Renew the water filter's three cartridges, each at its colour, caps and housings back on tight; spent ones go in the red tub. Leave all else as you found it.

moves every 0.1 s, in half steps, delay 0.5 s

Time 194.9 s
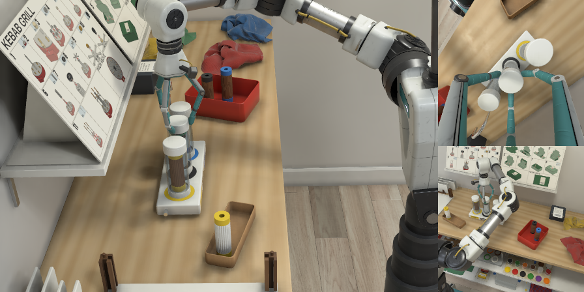C533 R458713606500600500402500479052t500468699i528516699m471517699e522652666

R501500496500612502500
R501498496500630502500m518490495e506486499
R502498498500638500500
R500498498500642500500
R500498498500642500500e505484495
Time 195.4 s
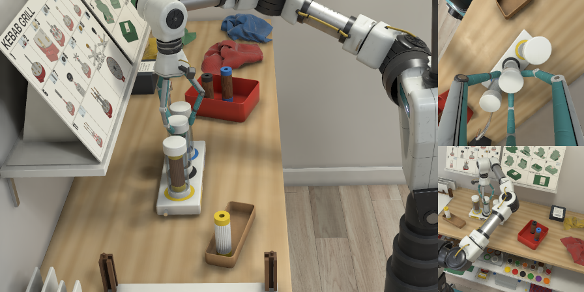C533 R457713606500600500401500490052t500468699i528516699m472517699e522652666

R502498498500640500500
R502498498500640500500
R502498498500640500500
R502498498500640500500e505482493
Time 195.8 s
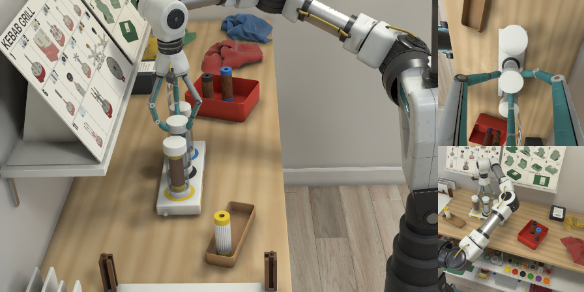C533 R458713606500600500417500555052t500468699i528516699m472517699e523650666

R502498498500640500500
R502498498500640500500
R502498498500640500500
R502498498500640500500e509480493
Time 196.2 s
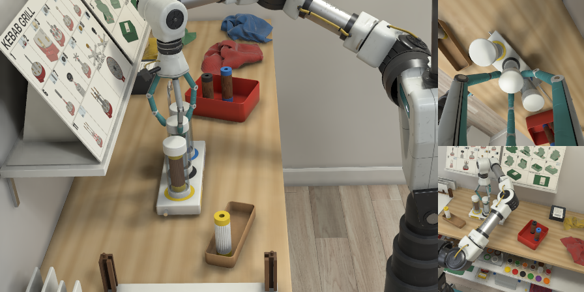C533 R457713606500600500483500599052t500468699i528516699m472517699e524647665

R504498497500640500500
R504498497500640500500
R504498497500640500500
R504498497500640500500
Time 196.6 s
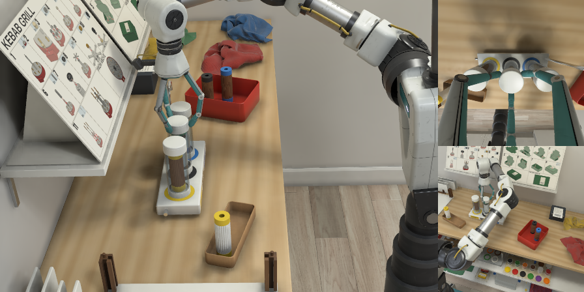C533 R457714606500600500560500580052t500469699i529516699m472517699e526644664

R504498497500640500500e501494496
R504498497500640500500i482493496m517489495
R504498497500640500500e496508503
R504498497500640500500
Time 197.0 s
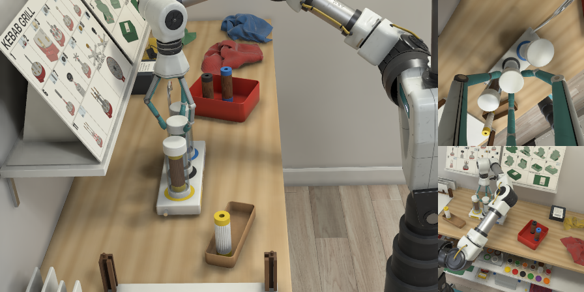C533 R457714606500600500599500512052t500468699i529516699m472517699e527640663

R502498498500640500500e497510505
R502498498500640500500
R501498496500640502500
R501498496500634502500
